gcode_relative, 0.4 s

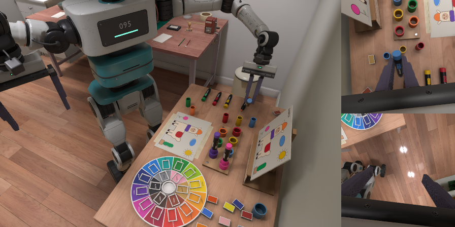R 336 -381 337, 0 0 -100, 0 -100 0, 128. L 521 365 127, 18 -30 -94, -86 -52 1, 19. Base. Camera 912 -332 759, -59 41 -70, 59 81 -2

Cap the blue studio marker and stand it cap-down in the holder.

T2 G91 G1 X32.3 Y1.4 Z27.6 A-25.4 B-14.9 C7.5 S0.3
